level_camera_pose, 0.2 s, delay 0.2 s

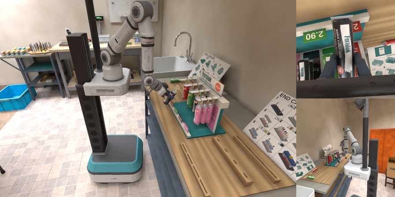R 158 551 972, 73 65 20, -16 -12 98, 36. Base. Camera 1491, 0 51 86, 100 1 0
R539638493573565520484488598036 B500500500

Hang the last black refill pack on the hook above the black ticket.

R544631471591539517485492598033
